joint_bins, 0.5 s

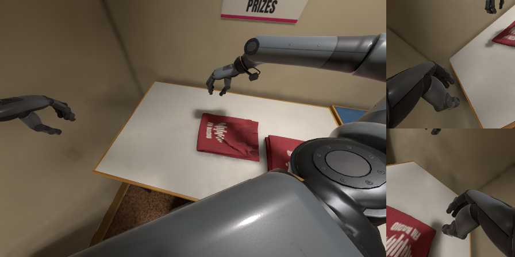R joints 71 100 -76 115 127 -41 -40, 536 -295 239, 6 8 -99, 57 81 10, 30, tips 17 24 124, 26 70 125, 6 70 125, -15 70 121. L joints 29 120 -27 135 111 -31 3, 492 279 309, 8 -3 -100, -83 55 -9, 35, tips 17 -21 124, 26 -72 125, 6 -72 125, -15 -73 121. Torso joints 710. Base. Head -20 55. Camera 118 -25 634, 54 -20 -82, -34 -94 0

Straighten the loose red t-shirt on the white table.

101 143 122 110 158 126 70 80 128 128 128 128 128 128 128 128 128 128 128 128 128 128 128 128 128 128 128 93 128 128 128 128 128 128 128 128 128 128 128 128 128 128 128 128 128 128
